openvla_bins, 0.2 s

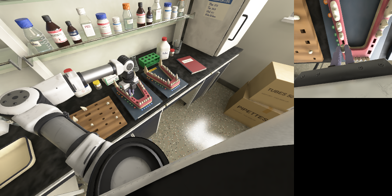R -106 -31 655, 0 61 79, 68 -58 45, 12. Base. Camera 611, 0 -61 -79

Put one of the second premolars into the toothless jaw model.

128 135 137 128 129 127 20 128 128 128
